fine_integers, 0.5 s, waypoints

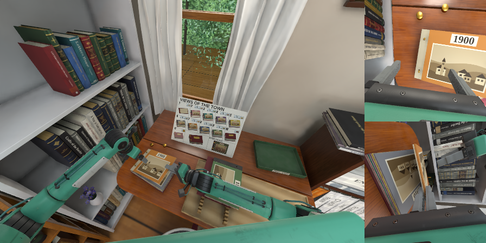R 474 47 97, 56 77 -31, 18 25 95, 4. L 544 211 120, 20 -15 -97, -58 -82 0, 110. Base. Head -6 45. Camera 138 21 774, 70 -9 -71, -10 -99 2
47397,4695,9663,7056,21734,15791,422,54375,21080,12019,28945,-9225,3668,11000,0,0,0,-1037,7870

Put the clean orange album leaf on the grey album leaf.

47364,4351,8559,7504,23200,14140,4320,54319,21034,12075,28949,-9232,3675,11000,-1,-3,-3,-1053,7900
